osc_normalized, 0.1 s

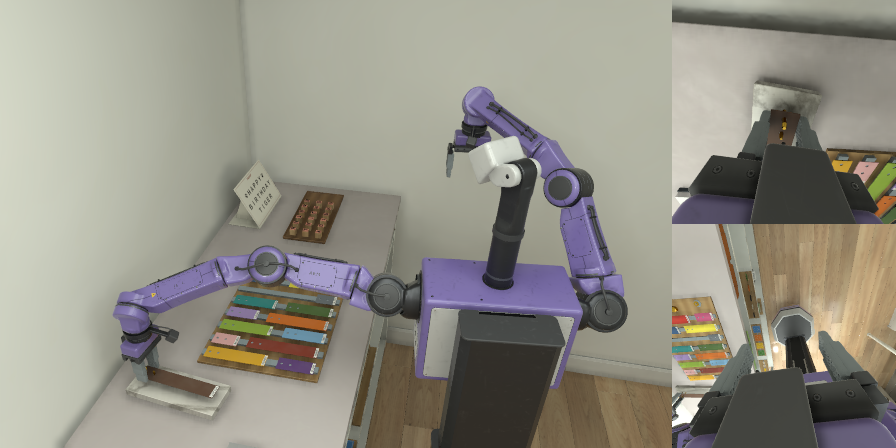R 489 30 1269, 0 0 -100, 0 -100 0, 94. L -9 845 904, 0 0 -100, 97 -23 0, 39. Base. Camera -972 280 1998, 84 7 -54, 9 -100 1

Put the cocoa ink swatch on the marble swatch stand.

[0.000, 0.000, 0.000, 0.000, 0.000, 0.000, -1.00, 0.001, 0.002, -0.014, 0.000, 0.000, 0.000, 0.30, 0.000, 0.000, 0.000]
